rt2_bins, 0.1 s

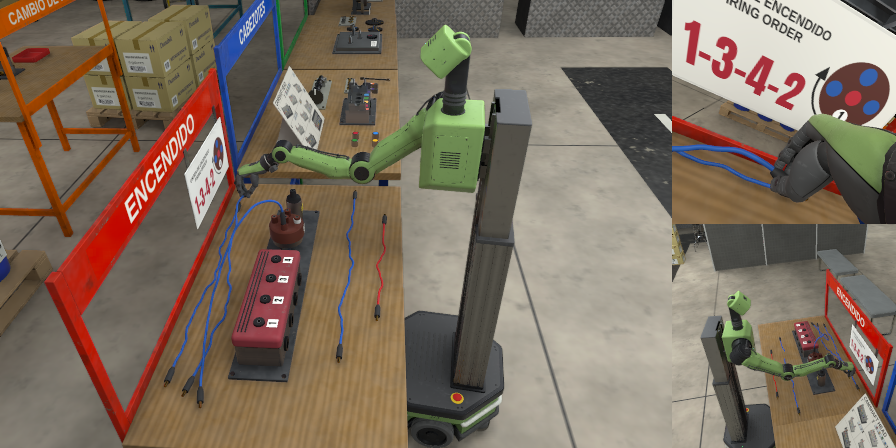R 761 -64 115, 23 16 -96, 97 -2 23, 9, tips 17 32 125, 22 56 126, 5 57 125, -13 54 122. Base. Camera 62 1440 1149, 19 -78 -59, -98 -21 -3

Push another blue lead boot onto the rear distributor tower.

0 131 126 137 138 122 121 255 128 128 128 128 128 128 128 128 128 128 128 128 128 128 128
